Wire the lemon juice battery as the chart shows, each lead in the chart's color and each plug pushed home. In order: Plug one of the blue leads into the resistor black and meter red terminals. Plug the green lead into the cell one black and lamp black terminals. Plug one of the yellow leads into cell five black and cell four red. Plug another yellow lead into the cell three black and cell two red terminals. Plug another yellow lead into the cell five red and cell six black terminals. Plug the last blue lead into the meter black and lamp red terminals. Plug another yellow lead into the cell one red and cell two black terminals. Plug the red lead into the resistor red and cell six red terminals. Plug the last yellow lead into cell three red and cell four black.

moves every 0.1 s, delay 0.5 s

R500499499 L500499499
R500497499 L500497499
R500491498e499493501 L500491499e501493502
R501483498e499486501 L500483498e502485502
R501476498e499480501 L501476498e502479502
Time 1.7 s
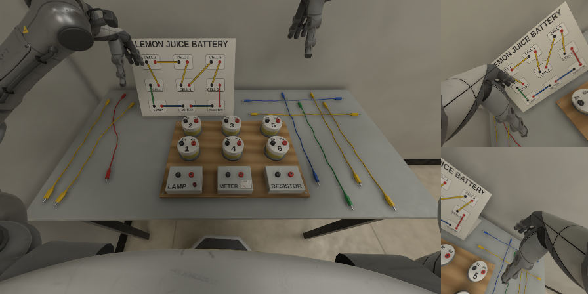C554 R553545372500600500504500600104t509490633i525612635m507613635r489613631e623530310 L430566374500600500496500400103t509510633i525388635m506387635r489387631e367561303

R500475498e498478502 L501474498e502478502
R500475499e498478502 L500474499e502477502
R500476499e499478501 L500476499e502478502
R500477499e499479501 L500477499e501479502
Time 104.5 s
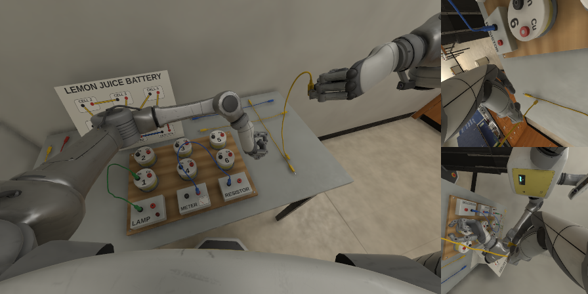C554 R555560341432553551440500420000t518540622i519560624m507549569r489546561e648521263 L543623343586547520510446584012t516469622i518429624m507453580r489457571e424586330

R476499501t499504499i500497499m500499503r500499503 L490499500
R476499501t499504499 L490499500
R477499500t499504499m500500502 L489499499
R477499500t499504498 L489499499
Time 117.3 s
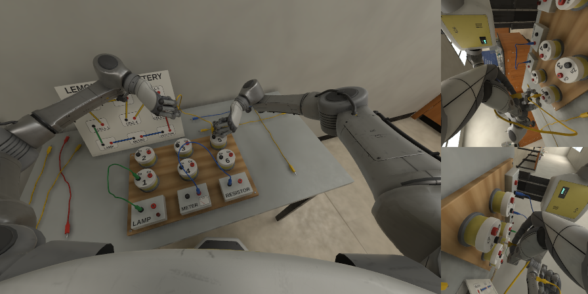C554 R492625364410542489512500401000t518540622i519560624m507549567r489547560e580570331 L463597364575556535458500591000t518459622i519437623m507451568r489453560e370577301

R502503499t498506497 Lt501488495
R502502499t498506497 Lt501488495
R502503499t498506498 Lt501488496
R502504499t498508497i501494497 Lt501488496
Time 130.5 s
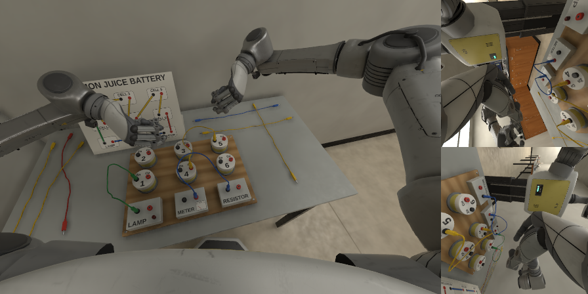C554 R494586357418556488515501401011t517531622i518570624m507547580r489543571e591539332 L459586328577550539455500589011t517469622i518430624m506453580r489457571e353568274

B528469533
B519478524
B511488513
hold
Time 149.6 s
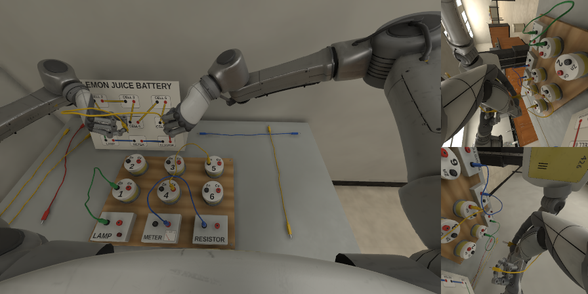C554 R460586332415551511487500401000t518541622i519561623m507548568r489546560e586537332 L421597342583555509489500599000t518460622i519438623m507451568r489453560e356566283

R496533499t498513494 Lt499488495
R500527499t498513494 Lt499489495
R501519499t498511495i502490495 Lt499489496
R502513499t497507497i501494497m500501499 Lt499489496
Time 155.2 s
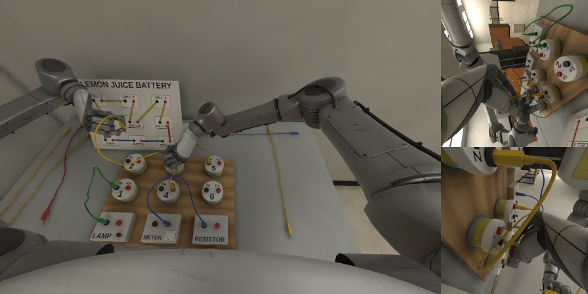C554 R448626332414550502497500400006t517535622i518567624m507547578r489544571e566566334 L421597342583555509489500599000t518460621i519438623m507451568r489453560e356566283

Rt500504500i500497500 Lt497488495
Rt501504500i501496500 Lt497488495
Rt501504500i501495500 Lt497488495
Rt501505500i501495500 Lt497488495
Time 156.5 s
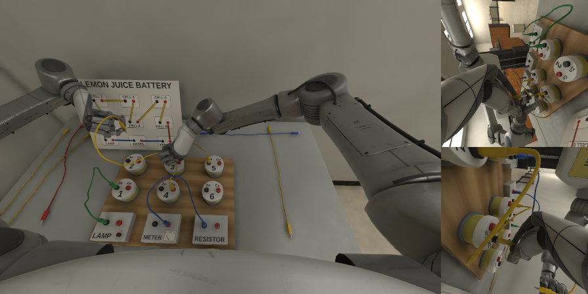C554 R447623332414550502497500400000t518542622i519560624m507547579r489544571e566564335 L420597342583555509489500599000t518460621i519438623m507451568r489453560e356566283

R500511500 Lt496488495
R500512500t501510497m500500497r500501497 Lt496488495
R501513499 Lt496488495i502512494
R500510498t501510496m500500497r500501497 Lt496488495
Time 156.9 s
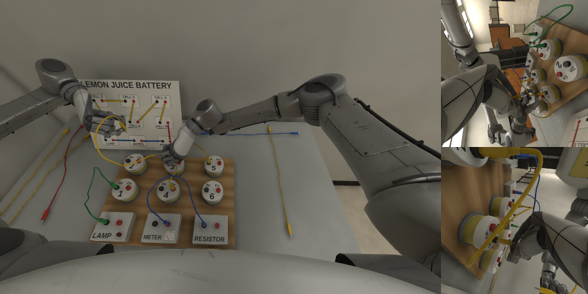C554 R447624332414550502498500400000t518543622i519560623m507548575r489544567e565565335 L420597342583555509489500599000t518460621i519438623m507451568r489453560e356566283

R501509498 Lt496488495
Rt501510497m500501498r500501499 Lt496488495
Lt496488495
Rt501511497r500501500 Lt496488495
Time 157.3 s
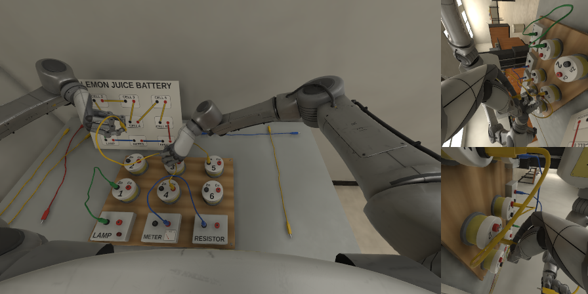C554 R446626333414550502497500400000t518543622i519560623m507548571r489545563e565566335 L420597343583555509489500599000t518460621i519438623m507451568r489453560e356566284

Rt500508498i501493497m500500501r500500501 Lt496488495
R502508499t499499499i500501499m500499506r500498505 Lt496488495
R502506499t499492501i499508501m499499509r500499506 Lt496488495
R502504498t498490501i498510501m499499509r500497508 L501500499t496488495
R502498498t499492501i499508501m500500505r500499506 L501505495500500499500t496488495
R503492498t499496500i499504500r500499504 L501512490t496488495
R507489497t500499500i500501500m500500502e504491501 L501523483500499498500t496488495
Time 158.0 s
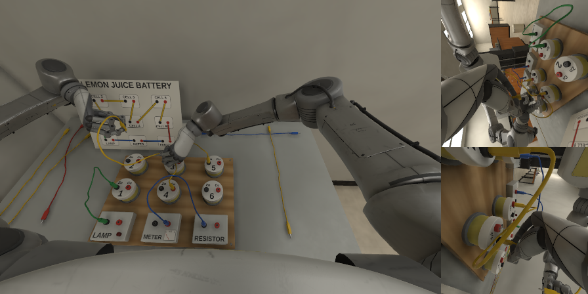C554 R446626333414550502497500400000t518542622i519560623m507548568r489546561e564566335 L420597343583555509489500599000t518460621i519438623m507451568r489453560e356566284

R512487498i500499500 L500534478501498496500t496488495
R516482500500501500500i500499500 L500537480501498496500t496488495
R517476501m500500501 L501535486t496488495
R511469506500503499500 L501531493500499499500t496488495
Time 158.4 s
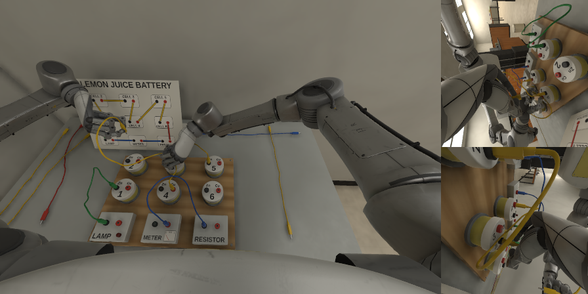C554 R447627332414551502497500400011t517532622i518570624m507547578r489543570e565567334 L421599341583555509489500599000t518460621i519438623m507451568r489453560e356566282

R500463511499505498500 L501528497t496488495
R490458513499507497500 L501521498t495488495
R485458514499507496500 L500513498t495488495
R488466511500506497500 L501506499t495488495
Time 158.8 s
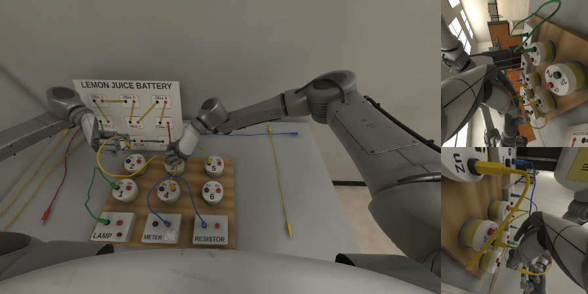C554 R452621332414551503496501400011t517531622i518570624m507547580r489543571e570562335 L421613334586550512486500599000t518460621i519438623m507451568r489453560e354572275

R492476508500504499500 Lt495488495
R497487504500502500500 L502499499t495488495
R500494501 Lt495488495
Lt495488495
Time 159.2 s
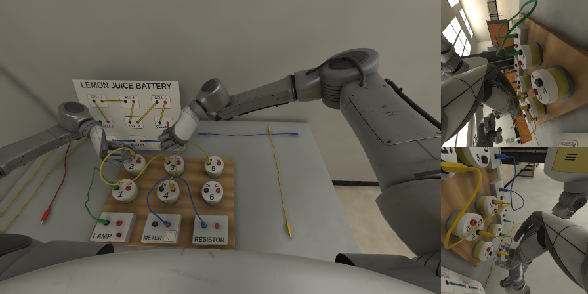C554 R451605337416554510488500401011t517531622i518570624m507547580r489543571e573551335 L420624333586550512486500599000t518460621i519438623m507451568r489453560e355577273

Lt495488495
Lt495488495
Lt495488495
Lt495488495
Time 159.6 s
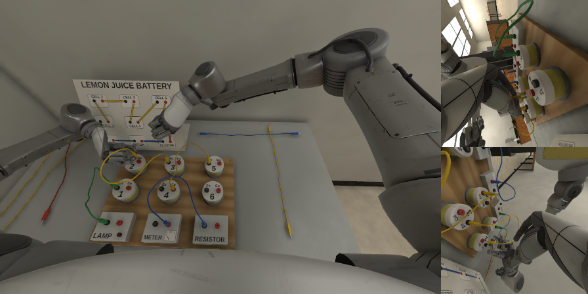C554 R447597341418556514483500401011t517531622i518570624m507547580r489543571e570542336 L421625333586550512486500599000t518460621i519438623m507451568r489453560e355578274

L501500499t495488495
L501502498t495488495
L501504498t495488495
L501505499t495488495
L500504499t495488495
L500504499t495488495
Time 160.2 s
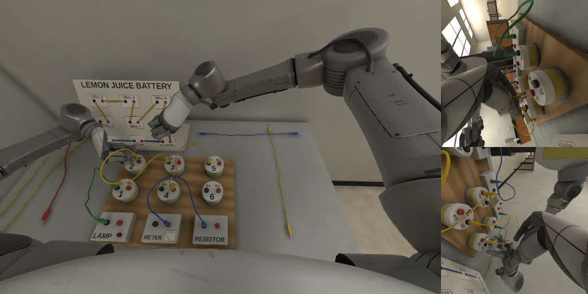C554 R447597341418556514483500401011t517531622i518570624m507547580r489543571e570542336 L421625333586550512486500599000t518460621i519438623m507451568r489453560e355578274

L501504499t495488495
L501503499t495488495
L500502499t495489495
L499502500t495489495
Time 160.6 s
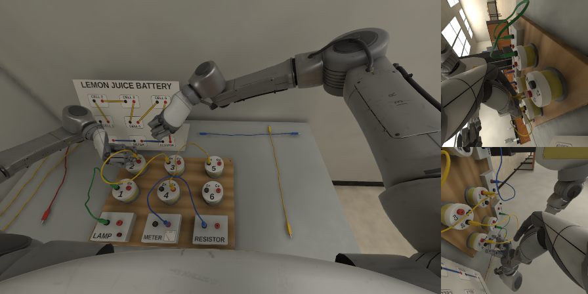C554 R447597341418556514483500401011t517531622i518570624m507547580r489543571e570542336 L421627333586550512486500599000t518460621i519438623m507451568r489453560e356579274

L499502500t495488495
Lt495488496
Lt495488496
Lt495488496
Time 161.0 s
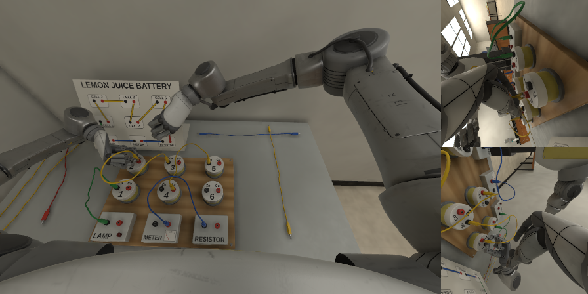C554 R447597341418556514483500401011t517531622i518570624m507547580r489543571e570542336 L420629333586550512486500599000t518460621i519438623m507451568r489453560e356580274

Lt495488495
Lt495488495
Lt497482492i504518490m500500501r500501501
Lt498473486i505526483
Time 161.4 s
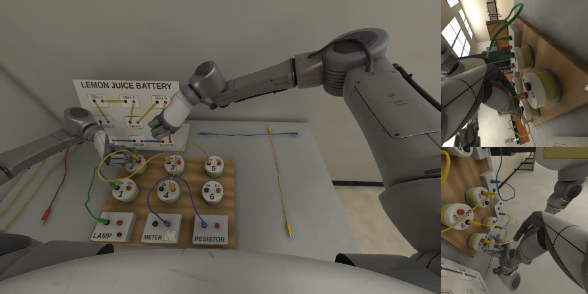C554 R447597341418556514483500401011t517531622i518570624m507547580r489543571e570542336 L419630333586550512486500599000t518460621i519438623m507451568r489453560e356580274

L501501500t499472486i506527482
L501503500t499472485
L501504499t498472485m500500499r500500499
L502505499t499472485
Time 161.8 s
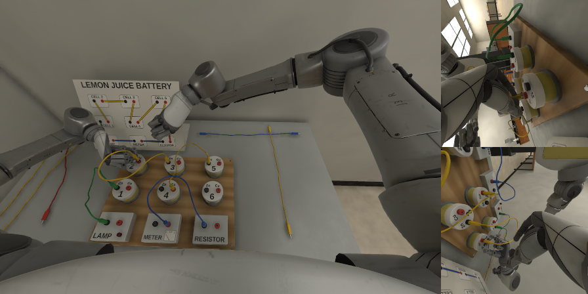C554 R447597341418556514483500401011t517531622i518570624m507547580r489543571e570542336 L420630333586550512486500599000t518460621i519438623m507451568r489453560e356581274

R501500499 L502507499t499472485
L501508499t499472485
L502507499t499472486
L502508499t498472486
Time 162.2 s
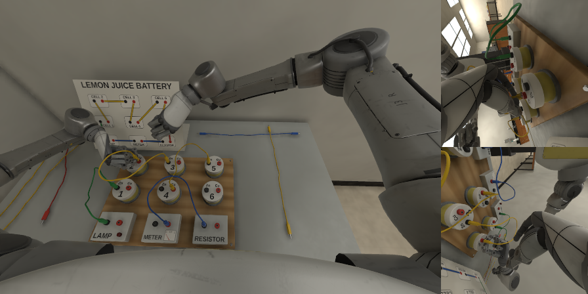C554 R447597341418556514483500401011t517531622i518570624m507547580r489543571e570542336 L420630333586550512486500599000t518460621i519439623m507451568r489454561e356581274

L502509499t503472486
Lt503472486
Lt503472487
Lt503472487
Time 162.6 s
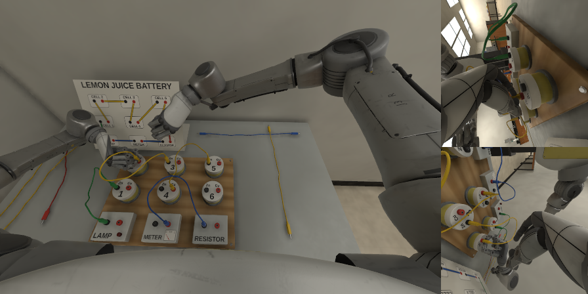C554 R447597341418556514483500401011t517531622i518570624m507547580r489543571e570543336 L420632334586550512486500599000t518460621i519439623m507451567r489454560e357582275

Lt503472487
R503499501501499499500t500501500i500499500 Lt501484494i503516492
R508500503502498498500e500492500 Lt500499499i500502499
R516502506503495496500e501486499 L501505499t500501500i499500500
R526505510505491493500 L501502499i499500500
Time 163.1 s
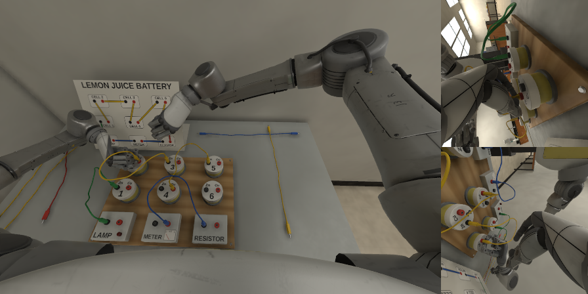C554 R447597341418556514483500401011t517531622i518570624m507547580r489543571e569543337 L419633334586550512486500599000t518460621i519439623m507451567r489454560e356582275

R533506513507489491500 L501498499t500501500i500500499
R538504514508488490500 L500494499
R540505513508487490500 L498492498t500504500i500497499
R539505514509486489500 L492488497t499506501i499494500m500501505r500502505
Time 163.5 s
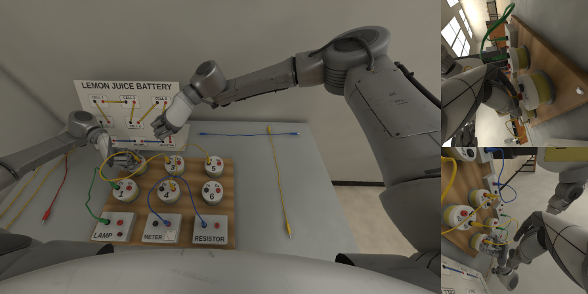C554 R449598342419557513486502401010t517532622i518570624m507547580r489543571e570542336 L420634334586550512486500599000t518461621i519438623m507451567r489454560e357583275

R538505514509486489500 L485484496i499493501m500502508r500503507
R538504514508487489500e493482498 L479478496i499496501m500501509r500503507
R539505514508487489500 L475471497i500499501m500500507r500500506
R539505514509487488500 L474464498m500500505r500500504
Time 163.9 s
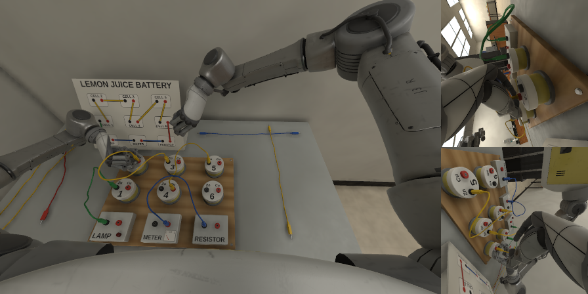C554 R464599347425566506503513401010t517532622i518570624m507547580r489543571e571532335 L419632333586550512486500599002t518462621i519436623m507451567r489454560e357582274

R539505514509487488500 L474460499i500501500
R539505514509487489500 L474457500r500500502
R539505514508487489500 L474457500
R539506514508487489500 L475457500
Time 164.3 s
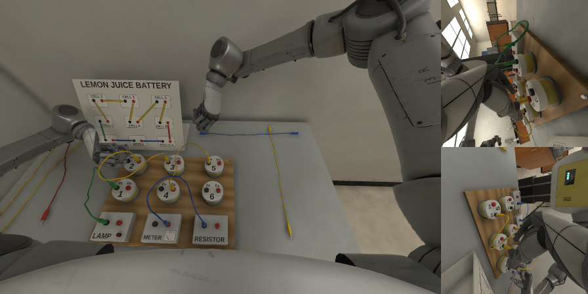C554 R480603353435576501525523406010t517532622i518570624m507547580r489543571e571525334 L412625332586550512486500599010t517468622i518430623m507453576r489457567e354577272

R538505513509487489500e494488497 L479463500
R538505513509487489500 L486474499e499483506
R538505513509487489500 L492485499e500484506
R539506514509487489500 L497493499e501494504
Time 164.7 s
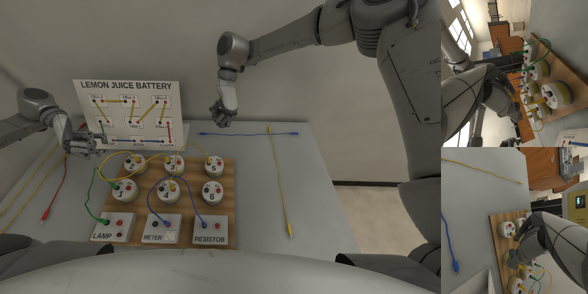C554 R497606360447585500546529416010t517532622i518570624m507547580r489543571e570519332 L400608332586550513486500599010t517468622i518430624m507453580r489457571e351566270

R539506514509487489500e500496499 Le501502504
R539506513509486488500e505501499
R539506512509487488500
R538507512509487489500e507502500
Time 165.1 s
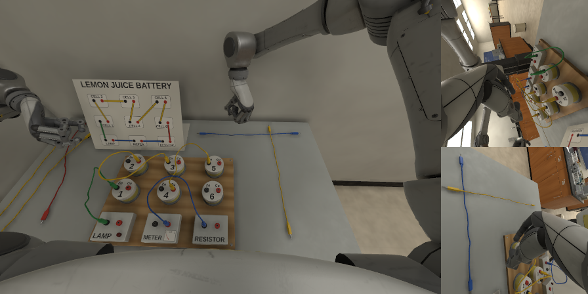C554 R514608366460592502565530430010t517532622i518570624m507547580r489543571e570514331 L391594333586550512486500599010t517468622i518430624m507453580r489457572e349557269

R537510512508487489500e508506501
R534517511508487489500e504509502
R532522510509487489500e504512503
R530526509509486489500e504517505
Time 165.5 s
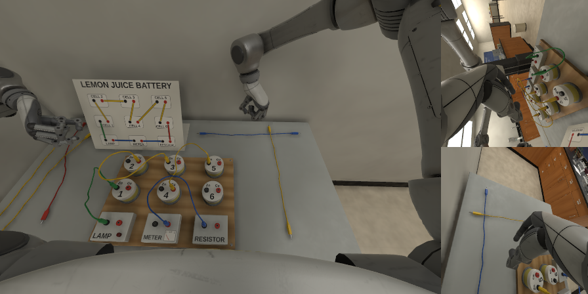C554 R530611373474596507582526449010t517532622i518570624m507547580r489543571e572511330 L391593333586550512486500599010t517468622i518430624m507453580r489457572e349554269

R529528509509487490500e506520505
R528529508509487490500e504521505
R526529507508488490500e500523506
R520530505507490492500e502527506
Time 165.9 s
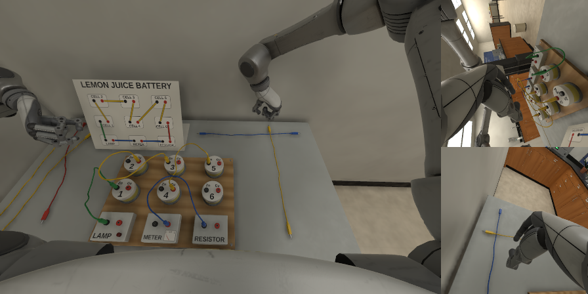C554 R546617379487598515593518468010t517532622i518570624m507547580r489543571e576512329 L391593333586550512486500599010t517468622i518430624m507453580r489457572e349554269

R514531503505494495500e501529506
R507532501503497498500
R502528500
R501519499
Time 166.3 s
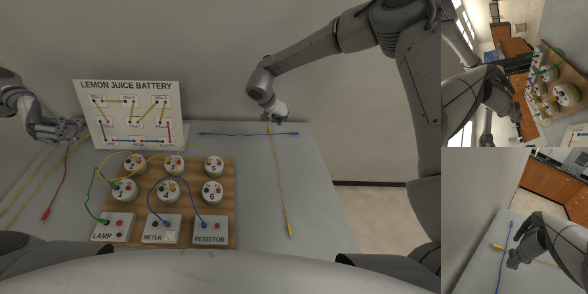C554 R558629383497597525599506489010t517532622i518570624m507547580r489543571e579519331 L391594333586550512486500599010t517468622i518430624m507453580r489457572e349555269

R501510498
hold
hold
hold
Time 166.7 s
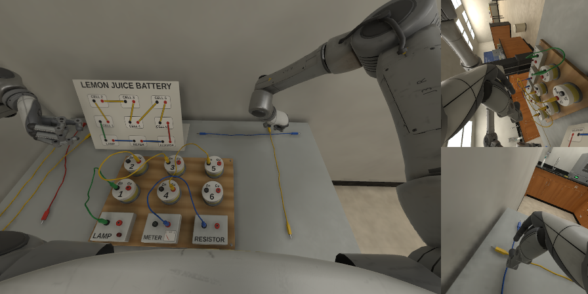C554 R563642385501595530600500497010t517532622i518570624m507547580r489543571e579530333 L391594333586550512486500599010t517468622i518430624m507453580r489457572e349555269

R501503503
R501506507
R501509512
R502511514
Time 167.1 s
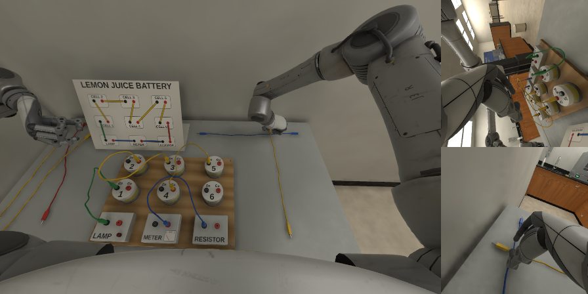C554 R563646385501595531600500497010t517532622i518570624m507547580r489543571e578534334 L391594333586550512486500599010t517468622i518430624m507453580r489457572e349555269

R501511510
R501510504
R501507501
R501505499
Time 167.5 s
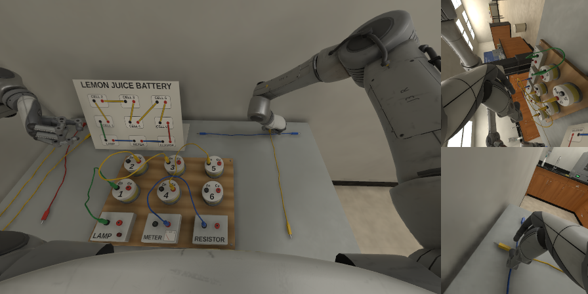C554 R563648387501595531600500497010t517532622i518570624m507547580r489543571e578536334 L391594333586550512486500599010t517468622i518430624m507453580r489457572e349555269

hold
hold
R501503499500500500500t500502500i500498500
Rt501505500i501495500
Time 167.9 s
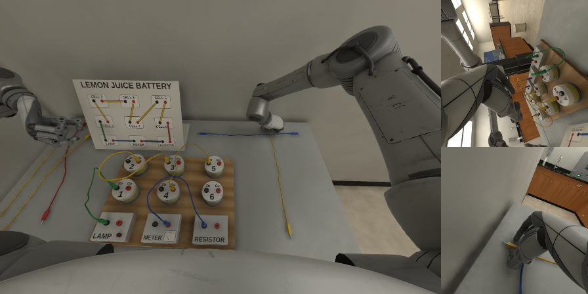C554 R563653391501595531600500497010t517532622i518570624m507547580r489543571e576542335 L391594333586550512486500599010t517468622i518430624m507453580r489457572e349555269

hold
hold
Rt501504501i500496501
hold
Rt501504501i500496501
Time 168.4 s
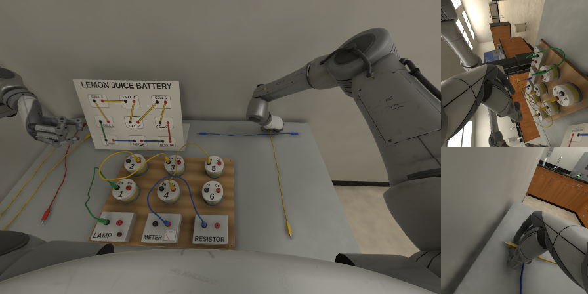C554 R564653392501595531600500497009t517533622i518569623m507547580r489543571e576543335 L391594333586550512486500599010t517468622i518430624m507453580r489457572e349555270

Rt500501499i500499499
Rt500504498i500496498m500500498r500500498
Rt500504498m500500496r500500497
Rr500500497
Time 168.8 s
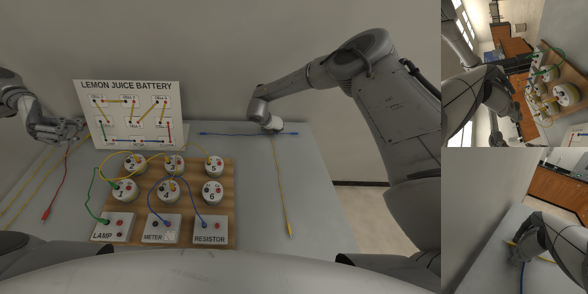C554 R564653392501595531600500497002t518538622i519564623m507547580r489543571e576543335 L391594333586550512486500599010t517468622i518430624m507453580r489457572e349555270

Rt500504499m500500497r500500497
Rt500504499m500500497r500501497
hold
hold
R500499499 Lt500502500i500499500
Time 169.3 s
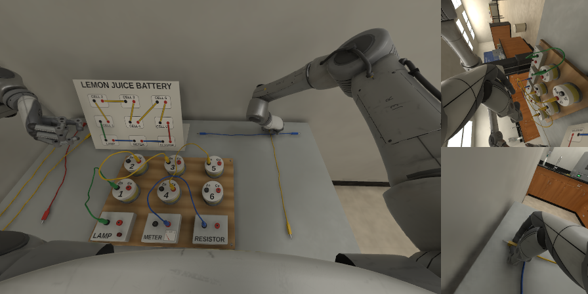C554 R564654392501595531600500497000t518539621i519563623m507547578r489543569e576543335 L391594333586550512486500599010t517468622i518430624m507453580r489457572e349555270

R500495498
R501488496500501501500
R503482493499503503500t500503500m500501498r500501499
R504479487497507506500t499502500r500501498
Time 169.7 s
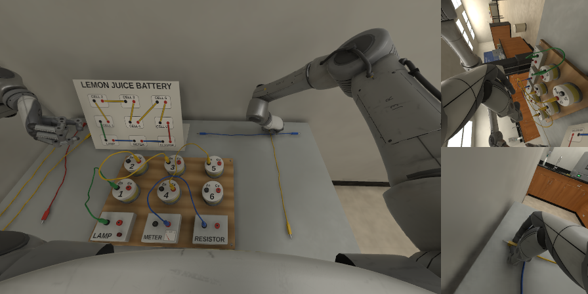C554 R564654392501595531600500497000t518539621i519563623m507547574r489544565e576543335 L391594333586550512486500599010t517468622i518430624m507453580r489457572e349555270

R506478482496510508500
R508479478495512510500
R508479476495514511500t500503499
R508478475494514511500t500504499i501497499m500500498r500500499 L504499498
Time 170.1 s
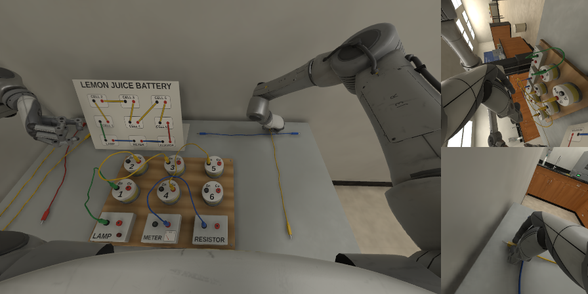C554 R563650390501595531600501496000t518540621i519562623m507547574r489544565e576541335 L391594333586550512486500599012t516470622i518429624m507453580r489457572e349555269

R507478475494514511500t500505498i501496498m500500497r500501498 L509499496499500501500
R508479475494514512500t500506498i501495498r500501498 L521500492499499502500
R508479475494514512500t500506497i501494497m500501498r500501498 L532501488498497503500
R509479475494514512500t500506498e529490482 L542501485498496503500
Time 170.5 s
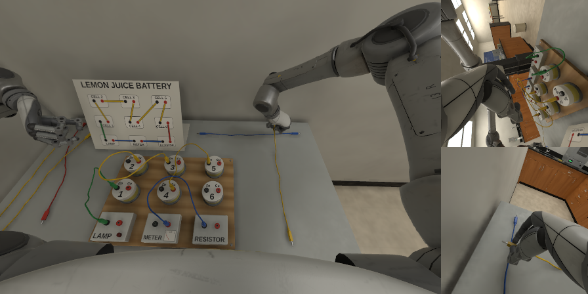C554 R565642383493596526597512480000t518540622i519561623m507548572r489545563e586533332 L391594333586550512486500599012t516470622i518429624m507453580r489457572e349555269

R508478475494514512500t500507497i501493497 L547501484498496503500
R508479475494514511500t500507498 L548502483497496503500
R508479475494514511500t500507498 L548501483497496503500
R508479475494514512500t500507497 L548501483497496503500
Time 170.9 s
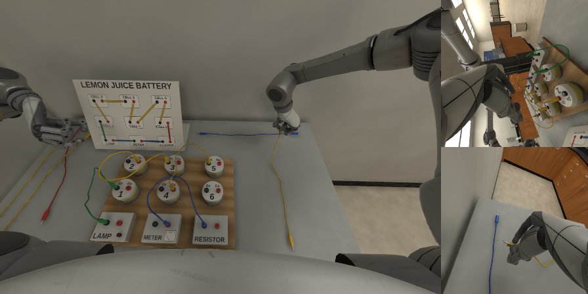C554 R568633372482596521588525459000t518540622i519562623m507548569r489546561e600527325 L397594331585552512485501599012t516470622i518429624m507453580r489457572e349554268

R508479474494514512500t500507497 L548502483497496503500
R508480474494514512500t500507497 L549502482497496503500
R508480474495514512500t500507497 L549502482497496503500
R508480474495514511500t500507497 L548501483497496503500
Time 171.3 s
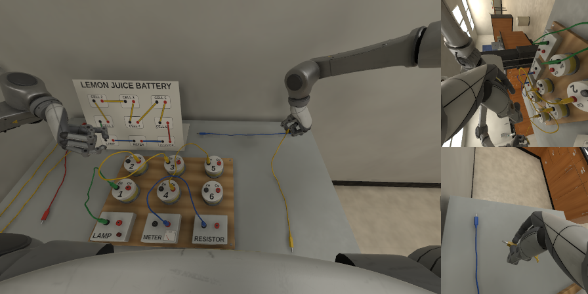C554 R570624362471594518572534440000t518540622i519561623m507549568r489547561e612522317 L416596325581557515479504598012t516470622i518429624m507453580r489457572e347551264

R508479474494514511500t500507497 L548501484497497503500
R507479475494513512500t500507497 L548502483497497503500
R507480475494513512500t500507497 L549502483497496503500e510516526
R507480474494514512500t500507497e519498466 L549502483497496503500
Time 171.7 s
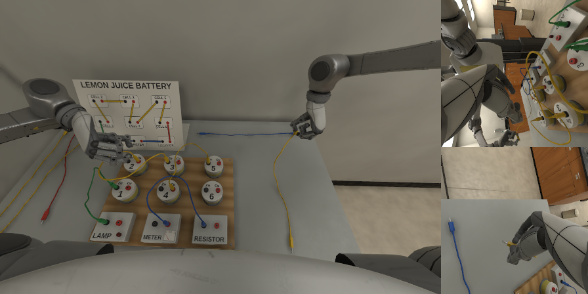C554 R572615352459589519552540424000t518540622i519561623m507549568r489547561e625520306 L436597318577562517473507596012t516470622i518429624m507453580r489457572e347552265

R507480474494514512500t500507497e518499465 L548502483497496503500
R507479474495514512500t500507497e516499464 L548502483497496503500
R507479474495514512500t500507497 L548501483497496502500
R507480474494513512500t500507497 L548501484497496503500
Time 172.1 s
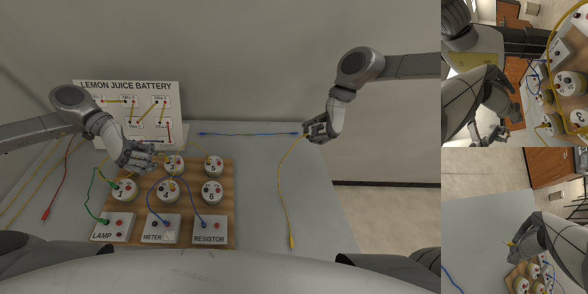C554 R575606342449583522528540413000t518540622i519561623m507549568r489547561e636519292 L456598312572567518468510594012t516470622i518429624m507453580r489457572e350558272

R506480474494513511500t500507497 L548502484497496503500
R506480474494514511500t500507497 L547504484498497503500
R506480474495514512500t500507497 L544505484498497503500
R505479473495513512500t500507497 L542506485497497503500
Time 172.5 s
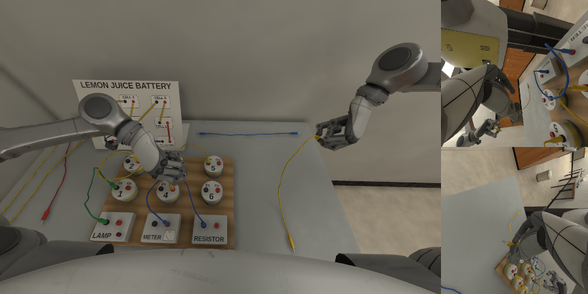C554 R577597331441576527503536407000t518540622i519561623m507549568r489547561e644519275 L476600305567571519461512591012t516470622i518429624m507453580r489457572e356565286

R505479473495513512500t500507497 L540508485497497502500
R505479474495513511500t499507497 L539510485497497502500
R504480474495513511500t499507497 L539509486498496503500
R503480474495513511500t499507497 L540509486498496503500
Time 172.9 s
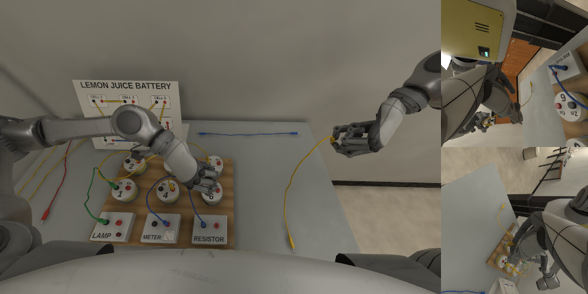C554 R580588321435568534478526406000t518540622i519561623m507549568r489547561e649519257 L496602299563575520456513589012t516470622i518429624m507453580r489457572e370570305

R504479476495513511500t499507497 L540509486498497503500
R503478482496509508500t499507497 L539509486497497503500
R501478488498506506500t499507497e496505478 L539509486497497503500
R499478494t499507497 L538510487498497503500
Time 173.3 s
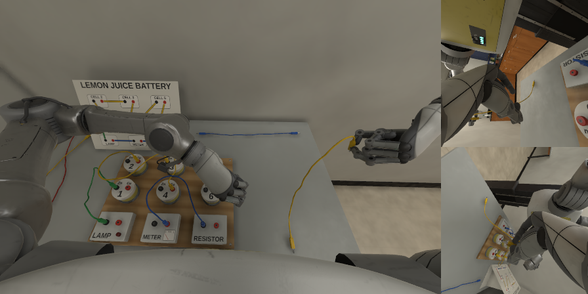C554 R582579310433560543456514411000t518540622i519561623m507549568r489547561e650519237 L513606293559579519451515586012t516470622i518429624m507453580r489457572e388570322

R499479497t499506498i501495498 L539510487498497503500
R499482499t499503499i500497499 L538509487498496503500
R498486499t499503499i500498500m500499501r500499501 L535509487498496502500e545511501
R498490499t499503499m500499503r500499502 L526506490499498501500
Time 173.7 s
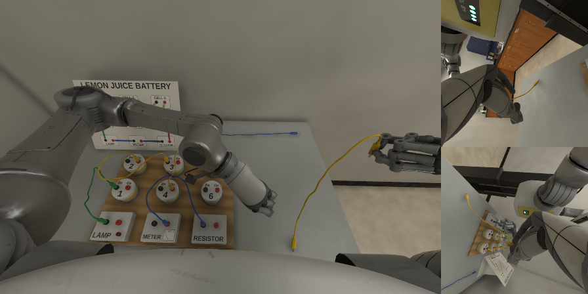C554 R584570302433554551441502419000t518540622i519561623m507549568r489547561e647520219 L530610288554582519446516583012t516470622i518429624m507453580r489457572e411570333

R498494499t499503499r500499503 L516503493499499501500
R498497499t499503499 L507501496
Rt499503499m500500501
Rt499503499i501497498m500500501
